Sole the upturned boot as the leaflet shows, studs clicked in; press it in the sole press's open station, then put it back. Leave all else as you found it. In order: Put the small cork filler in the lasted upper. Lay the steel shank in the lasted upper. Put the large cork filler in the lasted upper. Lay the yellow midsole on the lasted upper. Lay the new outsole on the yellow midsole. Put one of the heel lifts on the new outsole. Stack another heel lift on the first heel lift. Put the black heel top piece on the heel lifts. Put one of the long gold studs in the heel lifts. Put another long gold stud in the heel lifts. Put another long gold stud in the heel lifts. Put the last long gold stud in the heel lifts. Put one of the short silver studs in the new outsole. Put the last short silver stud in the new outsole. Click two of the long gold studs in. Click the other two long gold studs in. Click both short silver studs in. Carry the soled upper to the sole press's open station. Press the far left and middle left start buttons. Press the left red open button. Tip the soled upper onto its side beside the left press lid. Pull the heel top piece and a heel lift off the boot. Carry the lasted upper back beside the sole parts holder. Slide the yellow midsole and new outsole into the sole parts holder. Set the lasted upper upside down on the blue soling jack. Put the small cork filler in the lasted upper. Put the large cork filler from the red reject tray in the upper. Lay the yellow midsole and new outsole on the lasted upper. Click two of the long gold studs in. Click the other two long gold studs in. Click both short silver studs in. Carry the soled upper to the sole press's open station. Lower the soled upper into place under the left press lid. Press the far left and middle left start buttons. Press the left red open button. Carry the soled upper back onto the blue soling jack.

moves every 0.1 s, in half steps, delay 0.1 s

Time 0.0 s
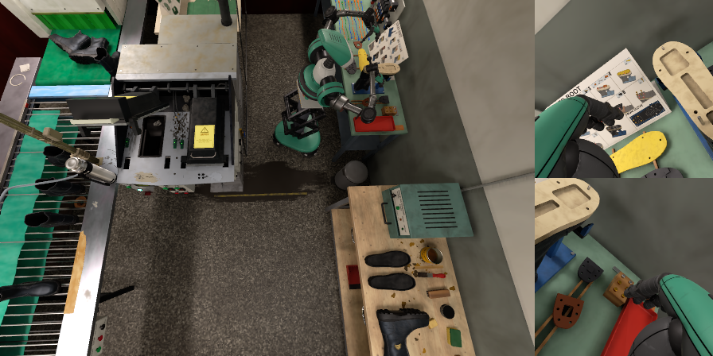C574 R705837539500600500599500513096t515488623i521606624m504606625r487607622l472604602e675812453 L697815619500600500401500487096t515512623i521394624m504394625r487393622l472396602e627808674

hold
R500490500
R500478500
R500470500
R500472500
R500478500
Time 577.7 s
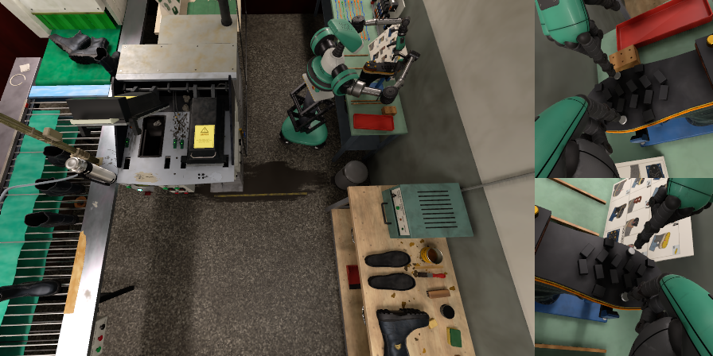C574 R753838570492597477531524592072t515487623i515605624m506544574r490540566l479539560e709802487 L751836616490597523465475590072t515512623i516395624m506456575r490459566l479461560e675807651

R497498501
L500500500
hold
hold
R498506499 L503506499501502498500
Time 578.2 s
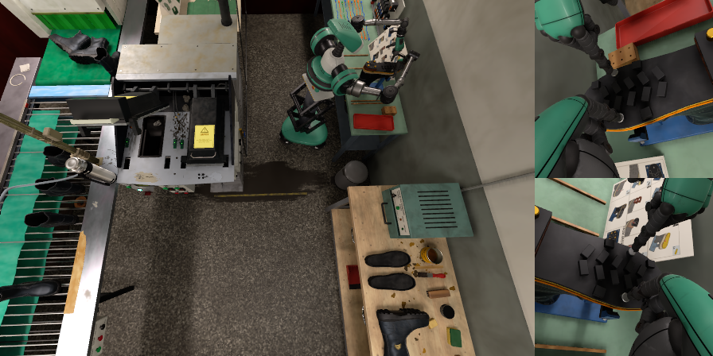C574 R753838570493597477531524592072t515487623i515605624m506544574r490540566l479539560e709801487 L751838616491597523465475590072t515512623i516395624m506456575r490459566l479461560e674808652

R498512499 L503510499
R499516497 L501516496
R499518497 L501516498501500498500
R498520499 L500520500
R500526500497500501500 L500528500
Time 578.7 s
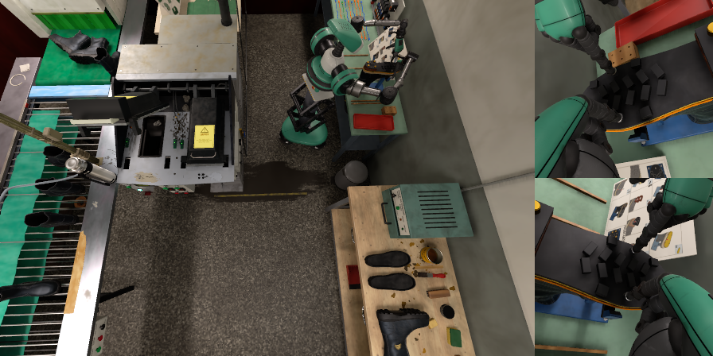C574 R752840570493597478531523592072t515487623i515606623m506544574r490540566l479539560e709803486 L751840615493597523465476591072t515512623i516395624m506456575r490459566l479461560e674809652

R503526499 L502532501
L506536502i501500500
Ri503500500 L508538501
L506540500
Ri504500501 Li502499500
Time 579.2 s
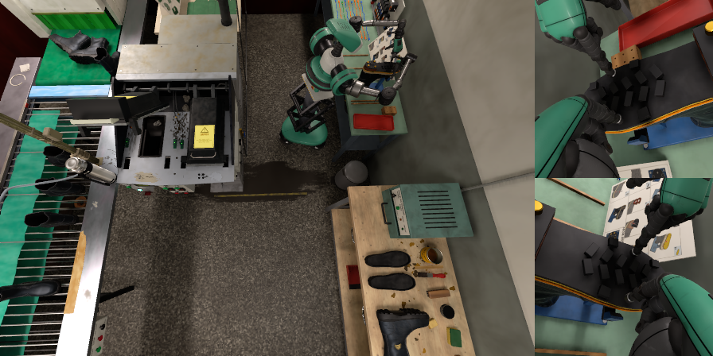C574 R752841570495598480532521593072t515487623i513605623m506544574r490540566l479539560e708803485 L751841615496598519465480592071t515512623i514396624m506456575r490459566l479461560e674811655

Li503498500
Ri505500500
Ri505499501 Li504498500
hold
R504524500i505498501 L506530502
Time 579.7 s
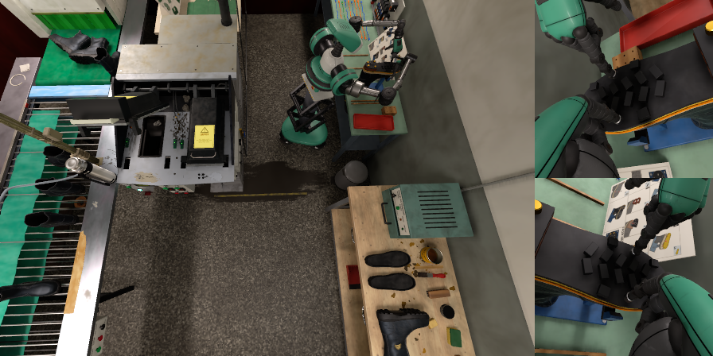C574 R752841570495598480532520593073t515487623i514607623m506544574r490540566l479539560e708804485 L751841615496598518465481592072t515512623i514394624m506456575r490459566l479461560e673812656

R504530500i505498501 L506526502i504499500
R504532500 L506522500
R503532497 L506518500
R503534497i504498501 Li504500500
R503536497 Li504499500
